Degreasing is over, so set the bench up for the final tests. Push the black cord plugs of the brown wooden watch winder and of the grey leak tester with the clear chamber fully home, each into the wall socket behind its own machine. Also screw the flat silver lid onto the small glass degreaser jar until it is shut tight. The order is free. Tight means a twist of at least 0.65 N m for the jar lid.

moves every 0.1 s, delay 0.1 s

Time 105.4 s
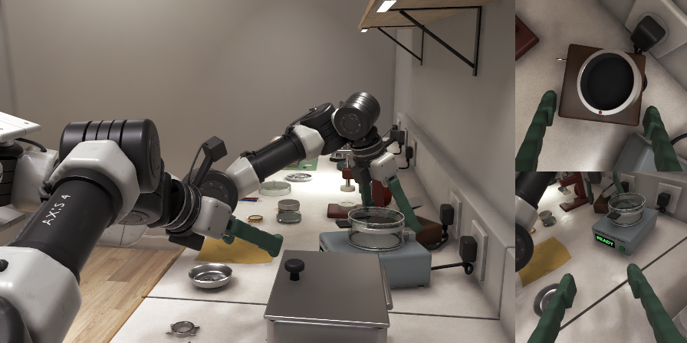C513 R498578438553552567578500438075e455555314 L571597509535592517546499411124e475573489

L500471499503500495500
L501466499504500493500
L502464499504500492500
L501466499504500492500
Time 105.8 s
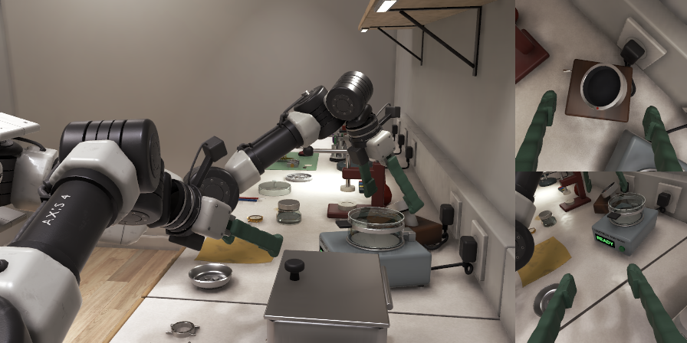C513 R498578438553552567578500438075e455555314 L571583509543588522546500411124e476572487

L501474499503500494500
L501483499502500496500
L500492499
L500498500
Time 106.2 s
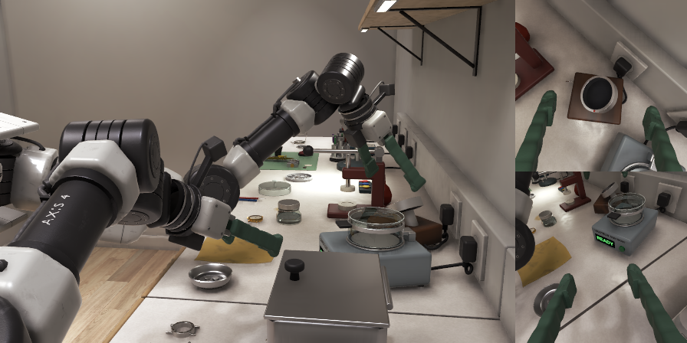C513 R498578438553552567578500438075e455555314 L571573508550583525546500411124e476570485

hold
hold
hold
hold
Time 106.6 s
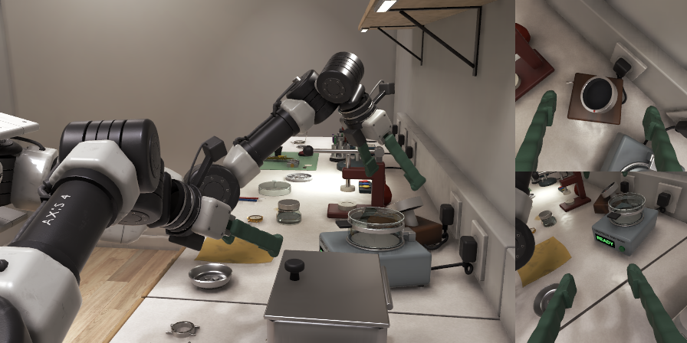C513 R498578438553552567578500438075e455555314 L571572509550583525546500411124e476570485

hold
hold
hold
hold
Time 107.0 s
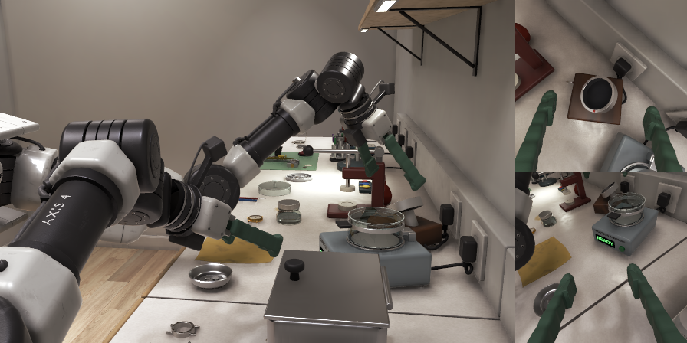C513 R498578438553552567578500438075e455555314 L571573509550583525546500411124e476570485

hold
hold
hold
hold
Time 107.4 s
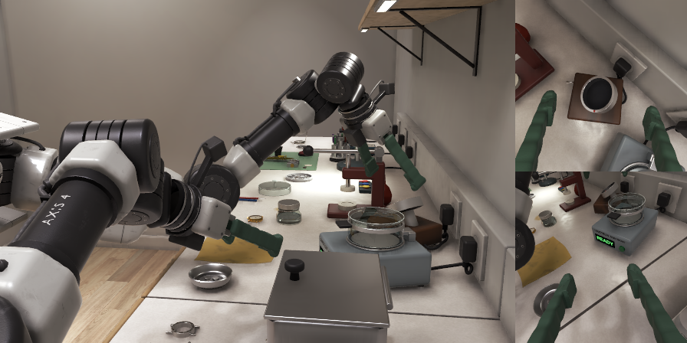C513 R498578438553552567578500438075e455555314 L571573509550583525546500411124e476570485

hold
hold
hold
hold
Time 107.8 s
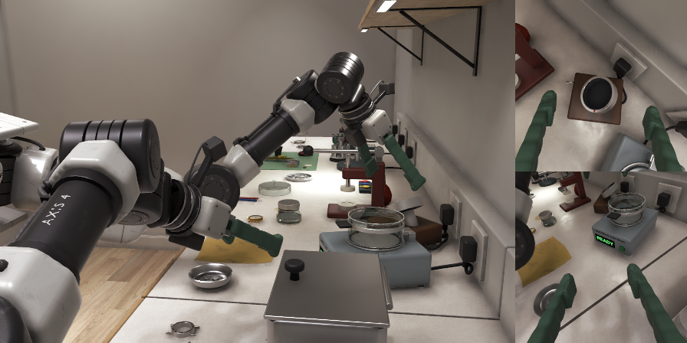C513 R498578438553552567578500438075e455555314 L571573509550583525546500411124e476570485

done
